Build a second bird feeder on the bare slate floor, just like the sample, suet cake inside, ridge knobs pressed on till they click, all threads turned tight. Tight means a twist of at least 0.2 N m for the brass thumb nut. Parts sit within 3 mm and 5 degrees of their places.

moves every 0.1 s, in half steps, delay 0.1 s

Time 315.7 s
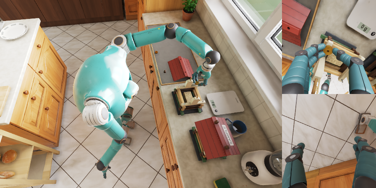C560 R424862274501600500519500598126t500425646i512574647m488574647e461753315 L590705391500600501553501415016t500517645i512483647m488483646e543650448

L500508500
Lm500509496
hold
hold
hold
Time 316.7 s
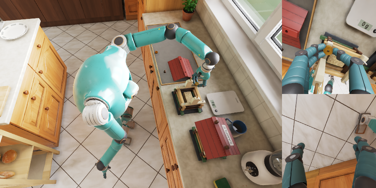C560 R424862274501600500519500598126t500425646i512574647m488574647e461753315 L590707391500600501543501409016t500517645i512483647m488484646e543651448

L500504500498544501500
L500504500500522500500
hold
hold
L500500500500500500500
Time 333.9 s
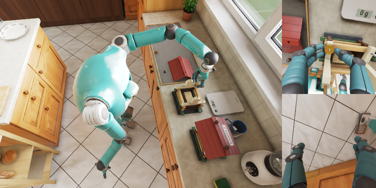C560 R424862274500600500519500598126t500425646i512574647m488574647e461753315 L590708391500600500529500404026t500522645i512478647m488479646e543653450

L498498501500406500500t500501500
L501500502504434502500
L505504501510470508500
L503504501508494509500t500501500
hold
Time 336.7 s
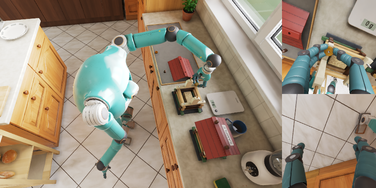C560 R424862274501600500519500598126t500425646i512574647m488574647e461753315 L591708391497600506541507409013t500518645i512489646m488485646e544652444

L498498501500538500500
L498498501500536500500
L498498501500536500500
L498498501500536500500
L498498501500532500500
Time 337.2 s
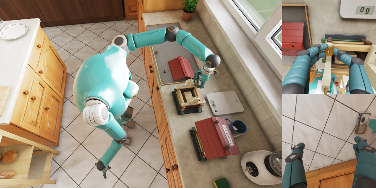C560 R424862274501600500519500598126t500425646i512574647m488574647e461753315 L591708391499600507508507401013t500518645i512490646m488485646e544653445

L498498501500520500500
hold
hold
L498498501500512500500
L498498501500526500500
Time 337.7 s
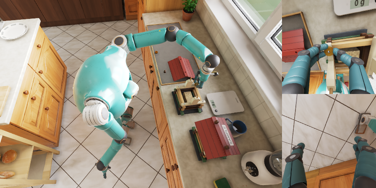C560 R424862274501600500519500598126t500425646i512574647m488574647e461753315 L591708391500600507492507401013t500518645i512490646m488485646e544653445

L498498501500530500500
L498498501500530500500
L498498501500530500500
L499498503500530500500
L499498503500532500500
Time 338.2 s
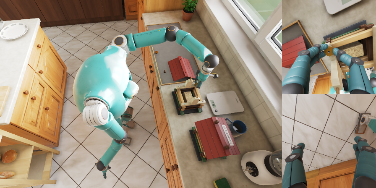C560 R424862274501600500519500598126t500425646i512574647m488574647e461753315 L591708391502600507467507406013t500518645i512490646m488485646e544653446

L499498503500530500500
L499498503500518500500
hold
hold
L499498503500512500500
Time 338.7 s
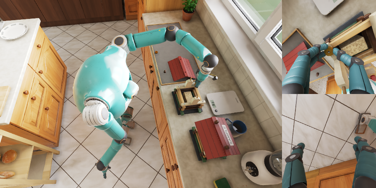C560 R424862274501600500519500598126t500425646i512574647m488574647e461753315 L591708391503600506450507414013t500518645i512490646m488485646e544654447

L499498503500524500500
L499498503500530500500
L499498503500530500500
L499498503500530500500
L499498503500528500500
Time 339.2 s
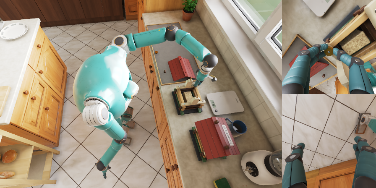C560 R424862274501600500519500598126t500425646i512574647m488574647e461753315 L591708391504600505434507425013t500518645i512490646m488485646e544654448

L499498503500518500500
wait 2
Lt500477489i500516493m500520491
Lt500492497i500505498m500507498
Lt500501500i500499500m500499500
Lt500502500i500498500m500498500
Lt500503500i500497500m500497500
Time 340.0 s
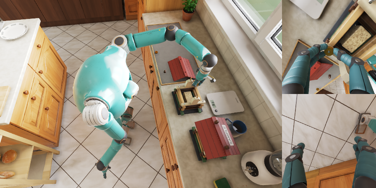C560 R424862274501600500519500598126t500425646i512574647m488574647e461753315 L591708391505600505425507435017t500520645i512488646m488483647e544654448

Lt500503500i500497500m500496500
Lt500506500i500489500m500494500
Lt500504500i500488500
Lt500501500i500491500
Li500497500m500499500
L500500500499494498500i500501500
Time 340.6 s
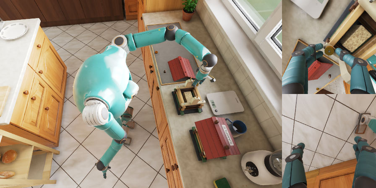C560 R424862274501600500519500598126t500425646i512574647m488574647e461753315 L591708391505600505425507434032t500526645i512476646m488477647e544654449

L500500500500464500500
L501500502500432500500i500501500e500490488
L502500499500418500500
L502498499500420500500
L500502500501448502500
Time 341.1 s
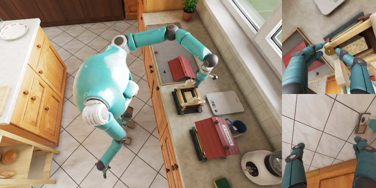C560 R424862274501600500519500598126t500425646i512574647m488574647e461753315 L591708391503600506458507409031t500525645i512477646m488477647e543653447

hold
hold
hold
Lt500495500i500505500m500505500
hold
Lt500495500m500505500
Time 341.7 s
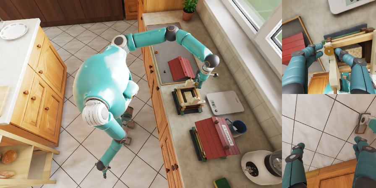C560 R424862274501600500519500598126t500425646i512574647m488574647e461753315 L591708391501600507480507402029t500524645i512477646m488477647e544653446

Lt500498500i500505500m500505500
Lt500501500i500505500m500505500
Lt500501500m500505500
Li500505500m500501500
Li500505500
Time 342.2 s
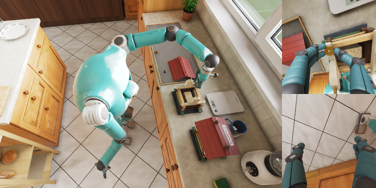C560 R424862274501600500519500598126t500425646i512574647m488574647e461753315 L591708391501600507479507402020t500522646i512485646m488484647e544653446

Li500505500m500499499
Lt500493497i500504498m500507497
Lt500480492i500513494m500516494
Lt500470485i500521489m500524490
L500498500500506500500i500521489m500523490
L500498500500518500500t500478490i500516492m500519492
L498498501499526498500t500476489i500517492m500521491
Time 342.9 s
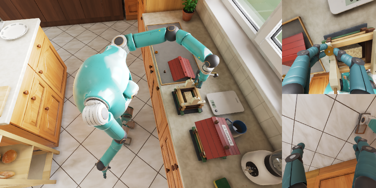C560 R424862274501600500519500598126t500425646i512574647m488574647e461753315 L591709391501600507478507403014t500519644i512489646m488485646e544653446

L498498501499528498500t500479491i500514494m500518493
L498498501500530500500t500476489i500517492m500520491
L500498500500530500500t500473487i500519491m500522490
L500498500500524500500t500471484i500522489m500525488
hold
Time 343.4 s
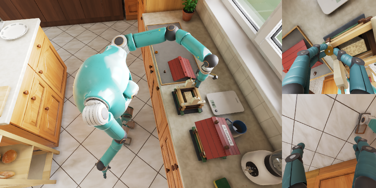C560 R424862274501600500519500598126t500425646i512574647m488574647e461753315 L591708391503600506454507412014t500519645i512489646m488486646e544653447

Lt500471485
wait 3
Lt500478490i500516493m500519492
Lt500492497i500506498m500507498
Lt500501500i500499500m500499500
Lt500502500i500498500m500498500
Lt500502500i500497500m500497500
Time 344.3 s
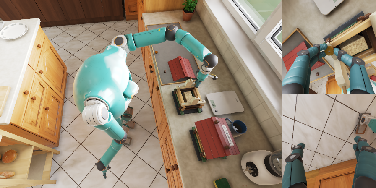C560 R424862274501600500519500598126t500425646i512574647m488574647e461753315 L591708391503600506450507414016t500520645i512488646m488485647e544653447

Lt500503500i500497500m500496500
Lt500505500i500490500m500493500
hold
Lt500501500i500494500
hold
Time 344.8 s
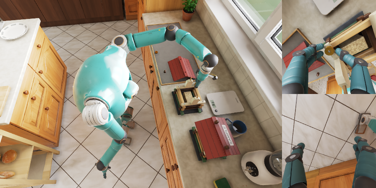C560 R424862274501600500519500598126t500425646i512574647m488574647e461753315 L591708391503600506449507414031t500526645i512478646m488477647e544653447

L500496500
L500474500
L498446501
L495418507
L488408519
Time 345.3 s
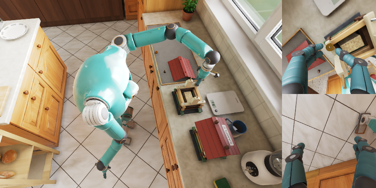C560 R424862274501600500519500598126t500425646i512574647m488574647e461753315 L590700391503600506449507414031t500525645i512477646m488476647e543650447

L469432550500496500500
L450472585500494500500
L443510605498492501500
L444534609498490504500e454508620
L453546611498490504500e447512612
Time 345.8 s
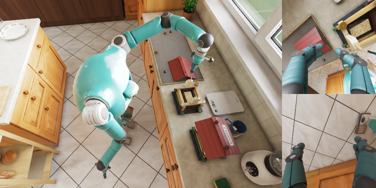C560 R424862274501600500519500598126t500425646i512574647m488574647e461753315 L580691411504600505454506412031t500525645i512477646m488476647e537644465

L464546613499490503500e441514602
L472546618499490503500
L475542619498490501500
L475546619498490501500
L472542618498490501500
